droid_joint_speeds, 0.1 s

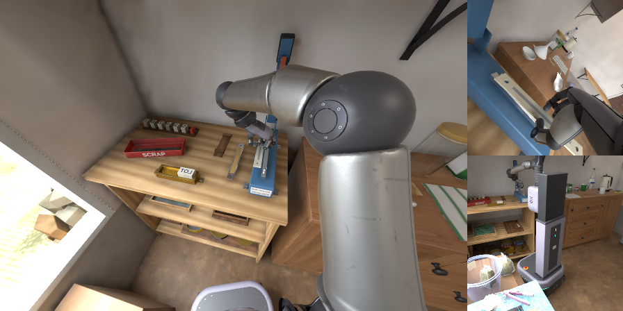R joints 144 0 22 80 -41 -94 138, 497 -146 928, 1 -3 -100, -35 -94 2, 9, tips 14 24 91, 15 54 92, 5 38 52, -8 36 47. Torso joints 608. Base. Head -7 46. Camera 131 -11 1282, 69 -8 -72, -12 -99 0

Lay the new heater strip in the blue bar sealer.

[0.08, 0.02, -0.13, 0.21, -0.15, 0.29, 0.15, 1.00, 0.000, 0.000, 0.000, 0.000, 0.000, 0.000, 0.000, 0.000, 0.000, 0.000, 0.000, 0.000, 0.000, 0.000, 0.000, 0.00, 0.00, 0.00]
